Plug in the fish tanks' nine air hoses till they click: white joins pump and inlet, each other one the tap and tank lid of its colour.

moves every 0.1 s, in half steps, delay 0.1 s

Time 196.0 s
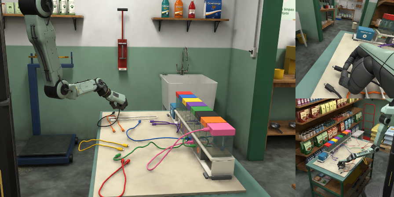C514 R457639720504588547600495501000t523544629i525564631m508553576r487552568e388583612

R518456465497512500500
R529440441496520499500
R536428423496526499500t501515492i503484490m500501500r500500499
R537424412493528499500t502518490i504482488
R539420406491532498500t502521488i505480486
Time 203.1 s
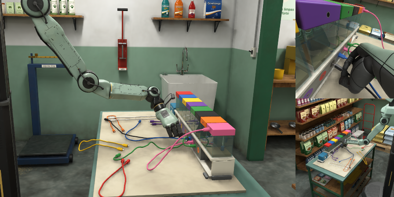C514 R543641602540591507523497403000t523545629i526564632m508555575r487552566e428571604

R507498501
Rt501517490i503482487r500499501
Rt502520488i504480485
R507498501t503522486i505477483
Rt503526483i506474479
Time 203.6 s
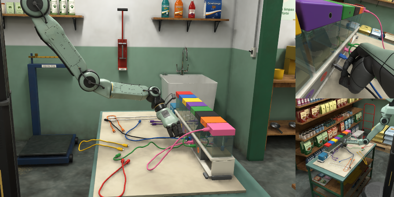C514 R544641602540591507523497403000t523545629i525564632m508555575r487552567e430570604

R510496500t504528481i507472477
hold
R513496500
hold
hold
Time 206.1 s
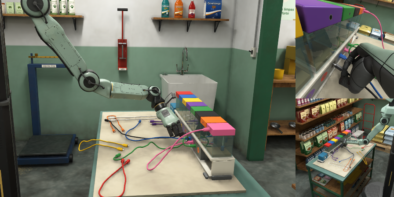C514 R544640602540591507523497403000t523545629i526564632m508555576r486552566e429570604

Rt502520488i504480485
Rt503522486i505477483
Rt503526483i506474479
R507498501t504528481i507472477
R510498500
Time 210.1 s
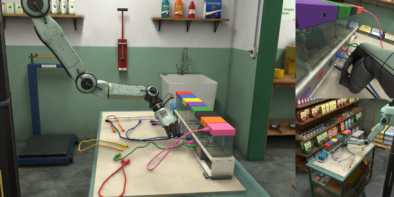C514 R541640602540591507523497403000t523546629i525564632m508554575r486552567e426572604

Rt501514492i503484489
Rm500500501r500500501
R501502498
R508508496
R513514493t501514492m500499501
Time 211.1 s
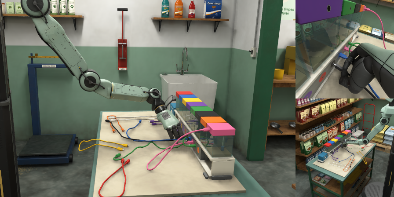C514 R544643601540591507523497403000t523545629i526564632m508554575r486553567e430569604

R507498501t502520488i504479485
Rt503522486i505477483
Rt504525484i506475480
R504496501t504528480i507472476
R505490504
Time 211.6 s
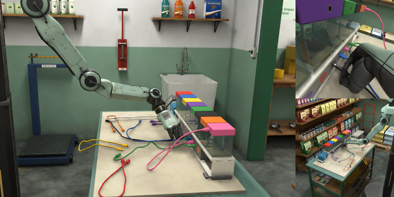C514 R544643601540591507523497403000t523546629i525564632m508554576r486552568e431569604

R509484505
R522480508
R537478512
R537478512
R531482509
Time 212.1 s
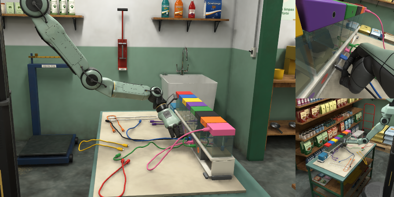C514 R545641601538592506523497403000t522546629i525564633m508554576r486552568e433568605

R519486508
R511486506
R511488506
hold
hold
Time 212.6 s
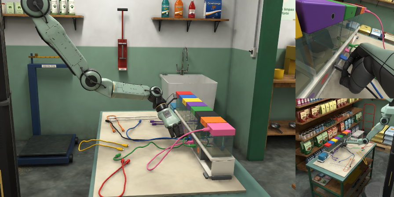C514 R545641601539592507523497403000t522546629i525564633m508554576r486552568e432569605

R524486509
R534482512
R536480513
R531480512
R521484509
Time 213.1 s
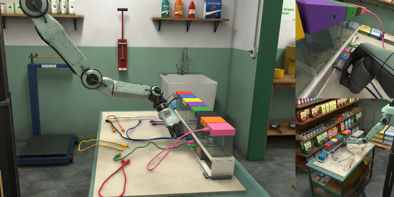C514 R545641601538592506523497403000t522546629i525564633m508554576r486552568e434567605

R512486507
R511486506
hold
hold
R524488509
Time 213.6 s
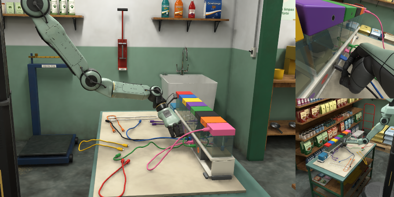C514 R545640601539592506523497403000t522546629i525564633m508554576r486552568e432569605

R535488510
R537484512
R532484511
R522486508
R512488504
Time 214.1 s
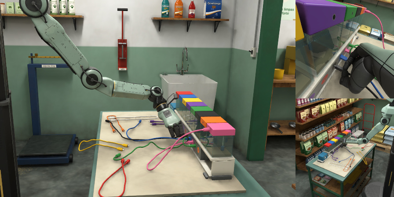C514 R545641601539592506523497403000t522546629i525564633m508554576r486552568e433567605

R511490506
R511490506
hold
hold
R506494505
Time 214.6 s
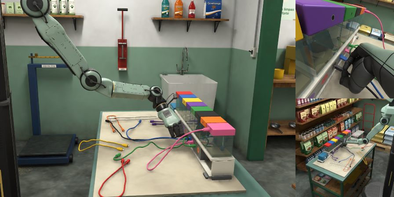C514 R545640601539592507523497403000t522546629i525564633m508554576r486552568e432568605

R499498504
hold
R500498503
hold
R505496504
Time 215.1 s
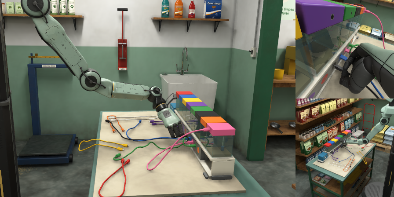C514 R545641601540592507523497403000t522546629i525564633m508554576r486552568e431569604

R519494508
R537492512
R537490512
R534488512
R521488509
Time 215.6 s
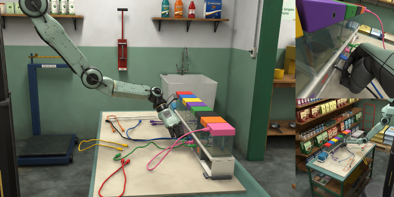C514 R545641601539592506522497403000t521546629i525564633m508554576r486552568e434567605

R511490506
R509492507
hold
R511492506
hold
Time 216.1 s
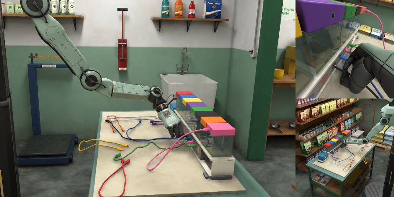C514 R545641601540592507523497403000t522546629i525564633m508554576r486552568e432568605

R514492508
R525488510
R538484513
R538482513
R536482513
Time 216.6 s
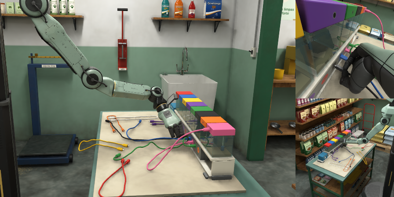C514 R545641601538592506522497403000t521546629i525564633m508554576r486552568e434567605

R524486509
R512486507
R509486507
R511488506
hold
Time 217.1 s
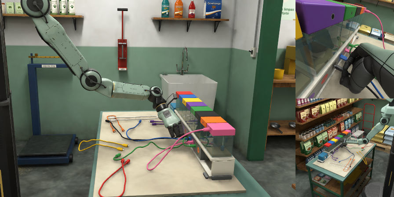C514 R545641601539592507523497403000t522546629i525564633m508554576r486552568e432569605

R512490507
R515490507
R528486510
R540482514
R542480515
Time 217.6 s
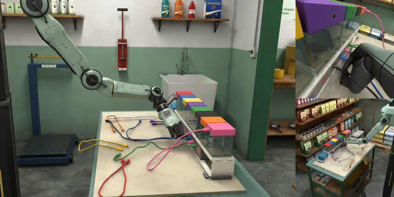C514 R545641601538592506522497403000t521546629i525564633m508554576r486552568e433568605

R537480514
R524482512
R512484507
R509486507
hold
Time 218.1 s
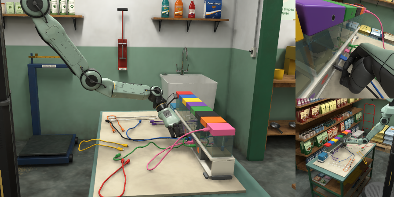C514 R545640601539592506523497403000t522546629i525564633m508554576r486552568e432568605

hold
hold
hold
R506490505
R501490506
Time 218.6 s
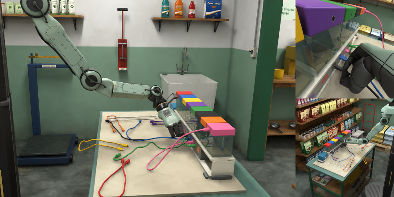C514 R545640601539592506523497403000t522546629i525564633m508554576r486552568e432568605

hold
R502492504
hold
hold
hold
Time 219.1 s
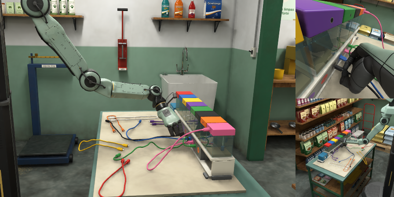C514 R545640602539592507523497403000t522546629i525564633m508554576r486552568e431569604

hold
hold
hold
hold
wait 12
R517490508
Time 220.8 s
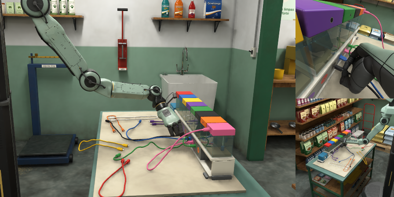C514 R545640602539592507523497403000t522546629i525564633m508554576r486552568e430569604

R526486513
R536480516
R545478518
R542480515
hold
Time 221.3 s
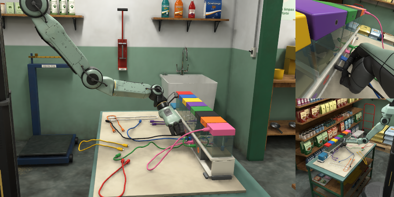C514 R546639602538592506522497403000t521547629i524565633m508554576r486552568e434566606

hold
R527482511
R517486508
R511490506
R506490505
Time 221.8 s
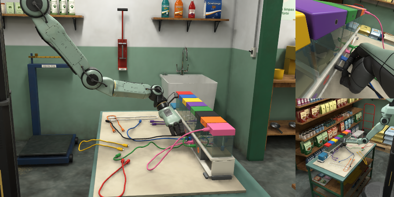C514 R546639602539592506523497403000t521547629i524565633m508554576r486552568e433568605

R505492507
hold
hold
R503496502t505525482i507473478m500500501r500500501
R500500500t503513491i504486487m500500502r500498505
Rt501498498i500503495m500500507r500497508
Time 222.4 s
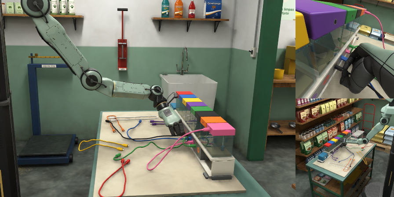C514 R546639602540592507523497403000t521547629i525564633m508554576r486552568e432568605

R499496502t500493500i499509497m500499508r500499506
R494492501t500492501i499509499r500499507
R488492498i499506501m500500503
R484486497t500498500i500501500m500500503
R478484492500498503500i500499500
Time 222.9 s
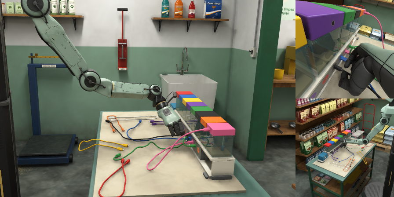C514 R545638602540591507524497403005t522539629i524574630m508553585r487548579e430570604

R463482476504496511500m500500503
R448480459509492520500
R438482446516484525500m500500502
R432490438520476529500
R426496436525470530500
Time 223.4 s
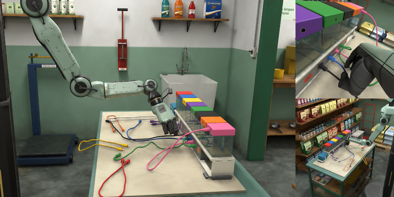C514 R533633594527595516530507405005t522539628i524573630m508553589r487548580e419576597

R422502435527462524500
R419508432526458518500
R416508433525456510500
R413508436524456502500
R412510437521458493500
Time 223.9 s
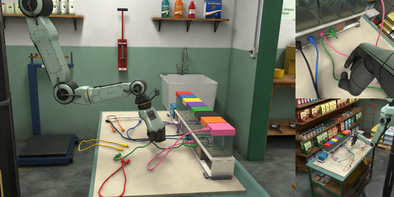C514 R509634577498591542557536426005t522539628i524573630m508553589r487548580e405582585

R414508438516460487500
R415508442512464482500
R416508445510468478500
R416508448507472475500
R419508451501478473500
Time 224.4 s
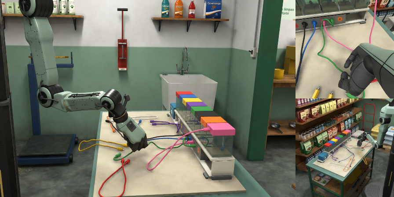C514 R485636560492584553584534458005t522539628i524573630m508553589r487548580e388585583

R422508450495484471500
R423508452491486470500
R427510454488490470500
R431514458484494472500
R453520472487496482500
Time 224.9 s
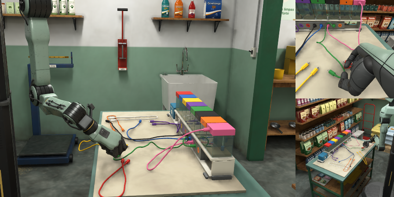C514 R464638546510586549595506471005t522539628i524573630m508553589r487548580e376586591

R479524488493498492500
R494518495
hold
hold
hold
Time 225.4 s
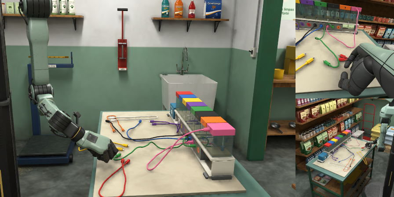C514 R458642542517588544596495472005t522539628i524573630m508553589r487548580e374585595

R515502522498496499500
R529506544498494499500
R534514550500494500500
R534520547500494500500
R525526536
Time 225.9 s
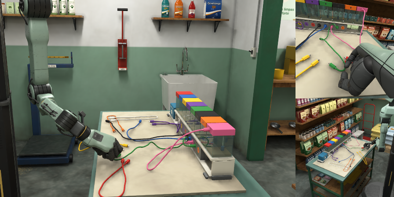C514 R463644550516588544597495476005t522539628i524573630m508553589r487548580e373585596

R515530522
R507528511
R502520504
R499514502500498500500
hold
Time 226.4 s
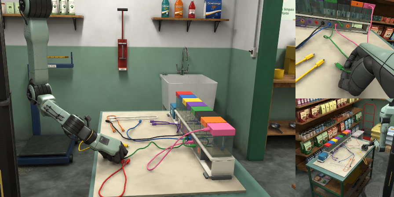C514 R467650555516588544597494477004t522539628i524572630m508553589r487548580e372585595

Ri500501501m499500501
Rt500499502
R502510501t499499502
Rm500500501
R502510504502500501500
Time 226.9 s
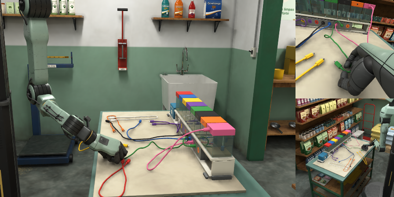C514 R466650555516589544597494478004t524540628i524573631m507552589r487548580e372585595

Rt498500502i500498500
R503508502t498503501i500495500
Rt499503501i500495500
R503508502t499503501i501494500m500501500
Rt499503501i501494500
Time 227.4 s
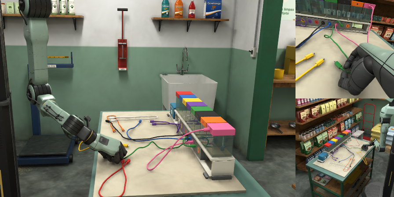C514 R466650555515588544597494478001t523541628i524570631m507552590r487548580e372585595

Rt499504500i501494499
Rt499504500
Rt499504500i500500499
Rt499504500
Rt499505500
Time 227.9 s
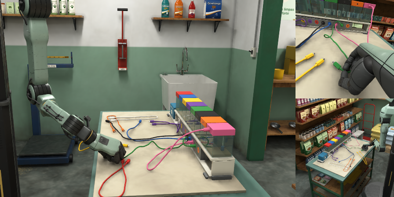C514 R466650555515588544597494478000t523542628i525564631m507553590r487548580e372585595

hold
Rt499505500
hold
hold
R504506501t499505500
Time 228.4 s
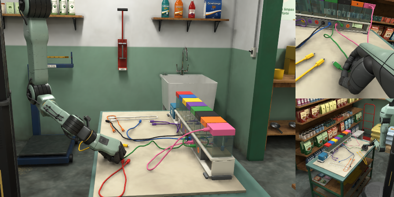C514 R466650555515588544597494478000t523544629i525565630m507553590r487548580e372585595

R504500501
R504490501
R502472501t500505500i500499500
R500458500t500501499
R498454499t501512493i502488493m500499498r500500498
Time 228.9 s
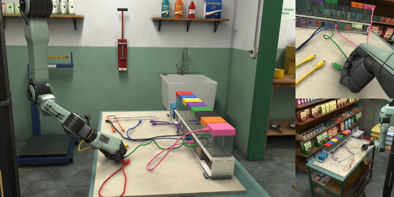C514 R467647555515588544597494478000t522547630i525566631m507553590r487548580e372585596

R500460500t503522485i504478485m500499496r500500496
R500478500t505529479i506474480
Rm500500496r500500496
R500500500m501500496r500500497
Ri506473479m501500496r500500497
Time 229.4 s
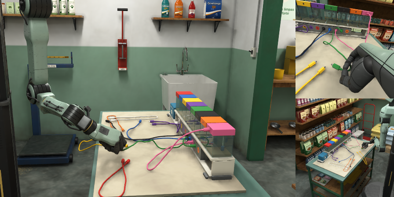C514 R467639555515588544597494478000t523548629i525565631m508552585r487548575e371585597

R500504500m500500496r500501497
R500528500m500500496r500501497
R500552500m500500496r500501497
R500552500m500500497r500501497
R500536500500502500500m500501498r500501498
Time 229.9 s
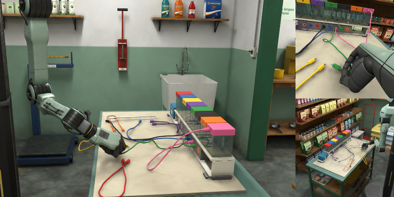C514 R467645555515588545597494478000t523548629i525565631m508552579r487549570e372585596

R500520500m500501498r500502499
R500508500500500500500m500502499r500502499
R500506500m500501499
hold
hold
